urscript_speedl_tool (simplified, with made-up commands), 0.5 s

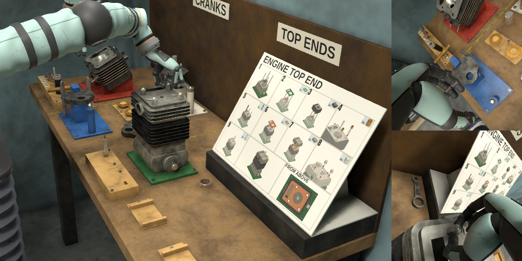R -64 484 1241, 0 100 0, 93 0 -37, 5, tips 13 26 90, 15 49 91, 6 38 53. L -329 430 1405, 19 91 -38, 42 -42 -80, 32, tips 13 -16 105, 20 -61 105, 5 -62 105. Base. Camera 1477, 1 44 90, 100 -2 0

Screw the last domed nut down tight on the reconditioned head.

right: speedl(in_tool([0.002, 0.002, -0.001, 0.01, 0.00, -2.10]), a=5)
right: rq_move(217)
right: set_thumb([-0.003, -0.008, 0.000])
right: set_index([-0.002, 0.010, 0.001])
right: set_middle([0.000, 0.000, 0.000])
left: speedl(in_tool([0.000, 0.002, 0.001, 0.00, 0.00, 0.00]), a=5)
left: rq_move(152)
left: set_thumb([0.000, 0.000, 0.000])
left: set_index([0.000, 0.000, 0.000])
left: set_middle([0.000, 0.000, 0.000])
set_base([0.000, 0.000, 0.000])
